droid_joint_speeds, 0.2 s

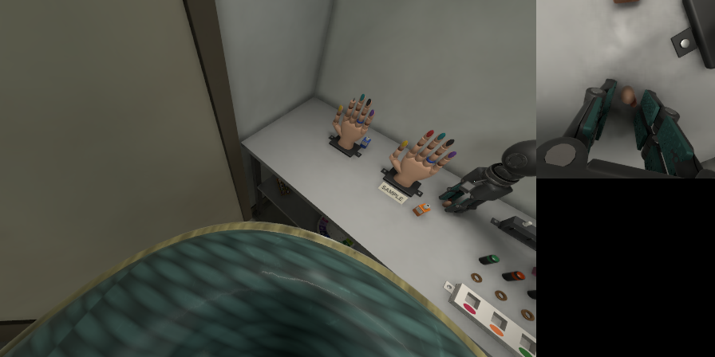R joints 140 48 12 114 -69 -47 106, 642 -420 781, 0 0 -100, 94 34 0, 35. Torso joints 530. Camera 115 28 1367, 51 23 -83, 41 -91 0

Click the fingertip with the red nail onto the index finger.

[0.00, 0.00, -0.01, 0.00, 0.00, 0.00, -0.01, 0.99, 0.000]
